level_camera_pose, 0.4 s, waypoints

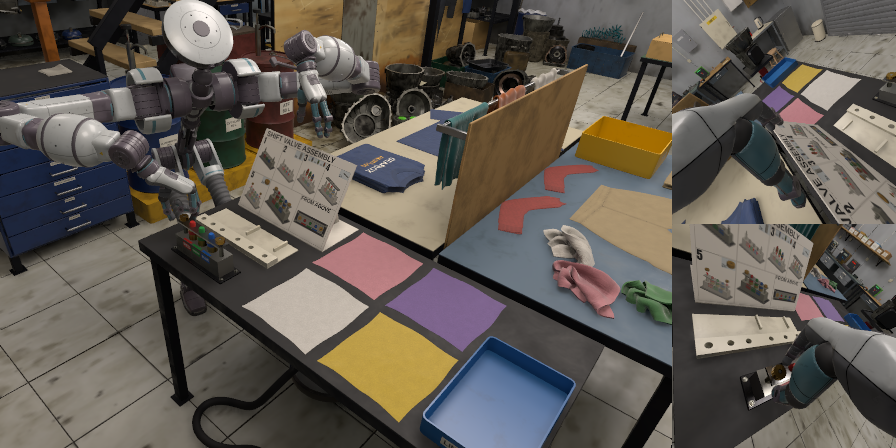R -427 807 1288, 0 100 -1, 100 0 7, 25, tips 21 26 153, 22 90 154, 8 54 93. L -50 597 1546, 0 100 0, -54 0 84, 119, tips 22 14 152, 30 -130 154, 6 -130 154. Base. Camera 941, 3 53 85, 100 -5 0
R393702572500600499600500507025t500500500i500500500m500500500 L487649637500600500446500584119t500500500i500500500m500500500 B500500500

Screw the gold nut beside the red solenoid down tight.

R393695573499600500597500525024i501500500
